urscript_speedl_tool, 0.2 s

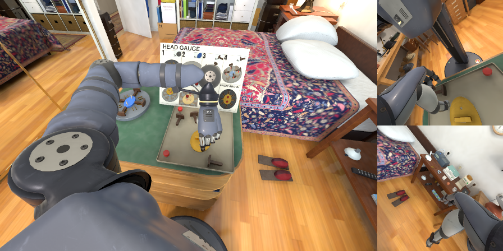R 476 259 163, 0 100 0, 97 0 23, 96, tips 15 -12 123, 21 106 124, 4 106 125, -13 107 122, -28 104 102. L 50 448 299, 0 100 0, -2 0 100, 33, tips 15 -13 124, 15 -79 126, 7 -43 74, -10 -40 66, -21 -39 60. Base. Camera 553, 0 77 64, 100 0 0

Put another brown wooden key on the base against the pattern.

speedl(in_tool([0.000, 0.000, 0.000, 0.00, 0.00, 0.00]), a=5) # right
rq_move(0) # right
set_thumb([0.000, 0.000, 0.000]) # right
set_index([0.000, 0.000, 0.000]) # right
set_middle([0.000, 0.000, 0.000]) # right
set_ring([0.000, 0.000, 0.000]) # right
set_little([0.000, 0.000, 0.000]) # right
speedl(in_tool([-0.108, -0.124, 0.089, -0.01, 0.00, 0.92]), a=5) # left
rq_move(168) # left
set_thumb([0.000, 0.000, 0.000]) # left
set_index([0.000, 0.000, 0.000]) # left
set_middle([0.000, 0.000, 0.000]) # left
set_ring([0.000, 0.000, 0.000]) # left
set_little([0.000, 0.000, 0.000]) # left
set_base([0.000, 0.000, 0.00])
